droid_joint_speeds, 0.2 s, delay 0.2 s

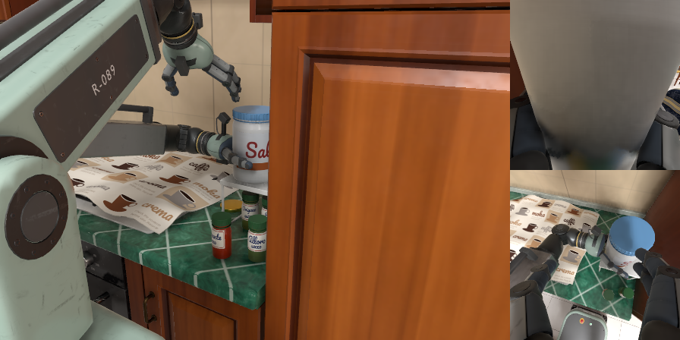R joints -18 113 11 -1 -68 89, 590 7 342, 67 21 -71, 32 -95 2, 115, tips 0 -67 145, 12 65 147, -12 66 147. L joints 0 77 250 89 -90 -13, 699 -76 188, -1 -100 -2, -100 1 0, 126, tips 0 77 144, 12 -74 146, -12 -73 147. Torso joints 715. Camera -50 -489 461, 81 48 -34, 51 -86 1

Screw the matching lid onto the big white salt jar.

[0.00, 0.00, 0.000, 0.00, 0.00, 0.00, 0.08, 0.000, 0.000, 0.000, 0.000, 0.000, 0.000, 0.000, 0.000, 0.000, 0.12, 0.00, 0.003, -0.03, -0.12, 0.00, 0.00, 0.000, 0.000, 0.000, 0.000, 0.000, 0.000, 0.000, 0.000, 0.000, 0.000]
